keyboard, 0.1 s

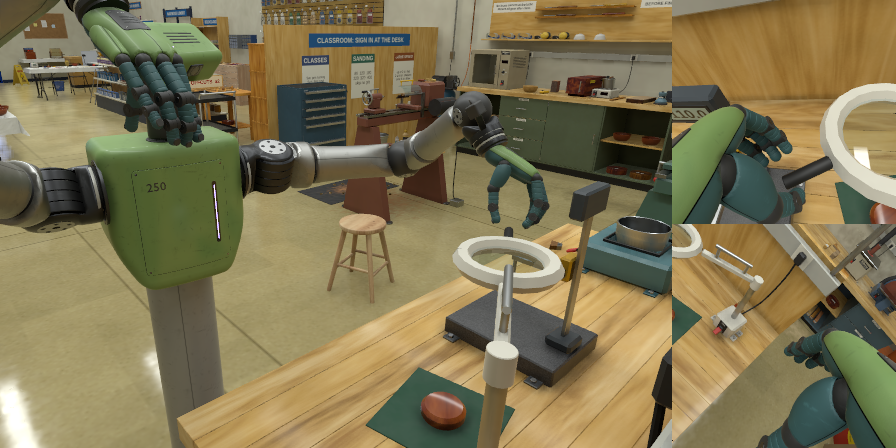R -212 106 586, 0 100 0, 82 0 -57, 96, tips 15 -12 123, 21 106 124, 4 106 125, -13 107 122, -28 104 102. L 319 311 817, -17 91 -37, -92 -2 39, 37, tips 15 -21 124, 21 -73 126, 4 -73 125, -12 -74 122, -28 -76 110. Camera 647, 0 37 93, 100 0 0

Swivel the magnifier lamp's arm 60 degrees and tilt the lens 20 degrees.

L> a2 f11 s4 x6 thumb 0 -3 0 index 0 3 1 middle 0 2 0 ring 0 3 0 little 0 2 0
